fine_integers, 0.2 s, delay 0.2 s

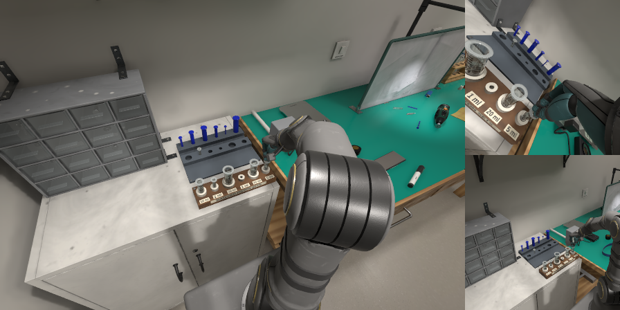R 410 -180 86, 0 0 -100, 100 -1 0, 0, tips 12 36 105, 20 41 105, 5 45 105. Base. Head -24 46. Camera 13 126 603, 63 -28 -72, -41 -91 0
41014,-17952,8562,22357,22040,71,0,1191,3593,10499,1987,4142,10535,526,4476,10476,0,0,0,-4202,8030

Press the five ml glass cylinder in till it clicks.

40702,-17872,7169,22351,22050,56,20,1312,4143,10298,1909,3989,10481,527,4277,10477,1,-4,0,-4197,8025
